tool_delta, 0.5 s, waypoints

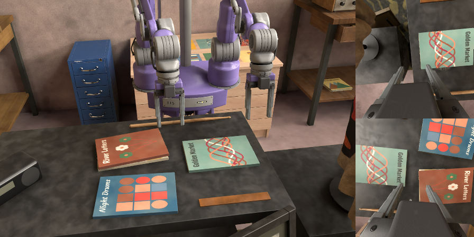R -37 572 877, 2 99 -14, -99 0 -12, 63. L 250 572 912, 2 99 -17, -99 -1 -13, 60. Camera 686, -1 54 84, 100 3 0

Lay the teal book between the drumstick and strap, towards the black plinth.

R492504486500500500517 L493498486500500500520
